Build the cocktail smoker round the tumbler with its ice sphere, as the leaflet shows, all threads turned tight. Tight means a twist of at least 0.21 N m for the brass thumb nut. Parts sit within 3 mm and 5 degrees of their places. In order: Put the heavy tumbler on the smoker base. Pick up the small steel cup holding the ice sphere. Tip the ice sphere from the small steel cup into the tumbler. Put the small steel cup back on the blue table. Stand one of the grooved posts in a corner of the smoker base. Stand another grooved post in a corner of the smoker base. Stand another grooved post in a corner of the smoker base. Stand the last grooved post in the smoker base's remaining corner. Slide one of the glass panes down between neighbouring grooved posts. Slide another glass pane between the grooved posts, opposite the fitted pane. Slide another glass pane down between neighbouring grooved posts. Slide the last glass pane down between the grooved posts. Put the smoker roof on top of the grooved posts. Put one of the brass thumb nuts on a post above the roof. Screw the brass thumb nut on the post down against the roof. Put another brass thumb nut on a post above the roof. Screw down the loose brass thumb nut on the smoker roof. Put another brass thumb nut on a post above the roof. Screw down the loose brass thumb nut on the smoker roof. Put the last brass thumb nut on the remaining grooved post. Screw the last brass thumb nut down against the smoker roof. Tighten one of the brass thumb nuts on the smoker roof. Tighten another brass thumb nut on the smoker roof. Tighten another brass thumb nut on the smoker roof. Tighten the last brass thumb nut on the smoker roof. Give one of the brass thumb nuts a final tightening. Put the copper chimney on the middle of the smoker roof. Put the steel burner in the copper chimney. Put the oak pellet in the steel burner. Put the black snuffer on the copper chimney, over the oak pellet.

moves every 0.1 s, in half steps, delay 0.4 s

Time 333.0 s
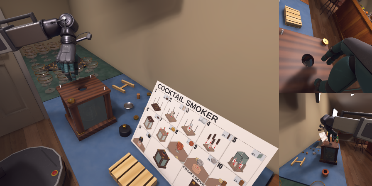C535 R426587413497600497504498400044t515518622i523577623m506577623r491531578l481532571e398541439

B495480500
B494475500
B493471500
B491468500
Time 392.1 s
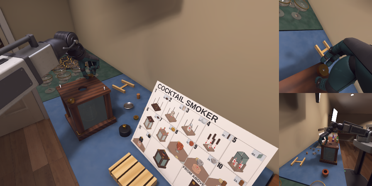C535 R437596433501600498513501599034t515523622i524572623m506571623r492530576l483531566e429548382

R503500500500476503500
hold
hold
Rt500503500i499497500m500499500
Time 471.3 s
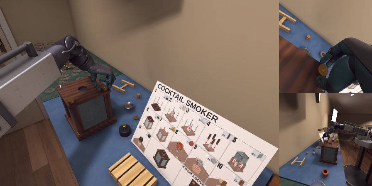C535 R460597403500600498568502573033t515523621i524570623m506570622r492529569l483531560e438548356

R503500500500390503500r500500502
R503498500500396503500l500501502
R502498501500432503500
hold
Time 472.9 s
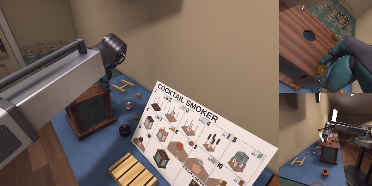C535 R460596403501600499439501580025t515527622i524566623m506566623r492531578l482532570e468548361

R502498501500556500500r500499496l501500496
R502498501501556498500t505517494r500499496l501499496
R502498501503556500500t506518494r500499496l500499496
R502498501502556501500r500499496l500500496
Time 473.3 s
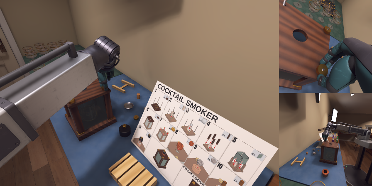C535 R460597403500600499472501596020t513529621i524564622m506564622r492530574l483531565e460548355

R502498501500558500500t507518494r500499496
R504498501500556500500t508518494m499492497r500499496
R503500500500500500500
Rt510518494r500500497l501500499
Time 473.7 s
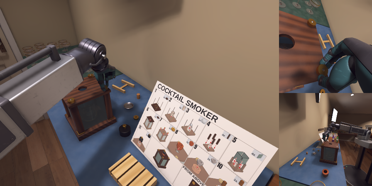C535 R460597403500600500513501599020t512529621i524564622m507564622r492529569l483530560e450548352

hold
Ri498492498m500495498
hold
R502500501500500500500
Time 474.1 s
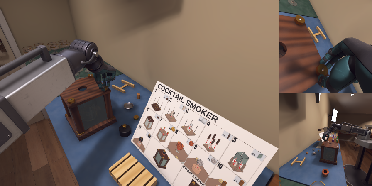C535 R461597403500600499523501597020t513529622i524565623m506563622r492528566l483531558e448548352

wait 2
R500500500
hold
Rt504510497i499495499m500497499
Rt500501500i500499500m500499500r500500499
Rt500499500i500501500m500501500r500500501
Rr499500500
Rt501499500i500501500m500501500r500500499
Rt501499500i500501500m500501500r500500499
Rt501496500i500504500m500505500
Rt501491500i500509500m500511500r500500503l499500502
Rt501492500i500509500m500512500r499502507l499500508
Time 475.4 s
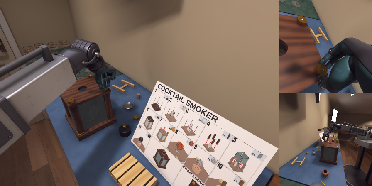C535 R460597403500600499523501597024t513527622i524567623m506565622r492528566l484531557e448548352

Rt501495500i500506500m501507500l499500506
Rm501503501r499501504l499501510
Rr500501503
Rr500501503
Rr500501503
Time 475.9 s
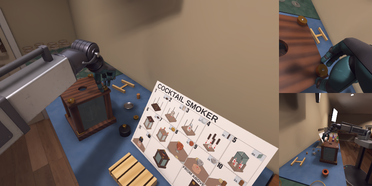C535 R460597403500600499523501597041t515519622i524575623m506576622r492529570l483531561e448548352

Rr500501503l501501502
Rl501501502
hold
R503490500i500501500
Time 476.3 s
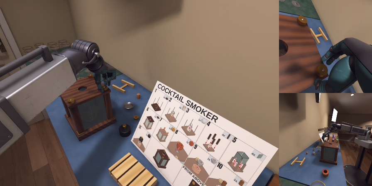C535 R460597403500600499523501597043t515518622i524576623m507577623r492531577l482532569e448548352

R502468501
R516470502500502500500l500500501
R545500507500504500500
R571534509502504501500
R584556511502506501500
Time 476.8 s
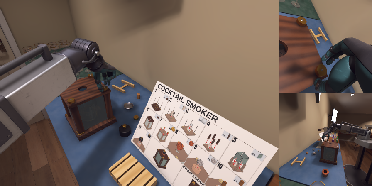C535 R460594403500600499523501597044t515518622i524577623m507577623r492531578l482532570e448546352

R586566512500506500500
R586568512500506500500
R580572510
R568580509501504498500
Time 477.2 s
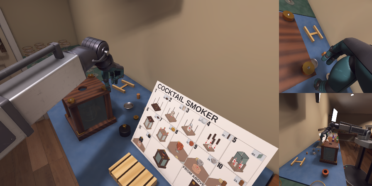C535 R473599405499600500526500596044t515518622i524577623m507577623r492531578l482532571e459550355

R550586507501504498500
R528590503
R512582501
R503564500
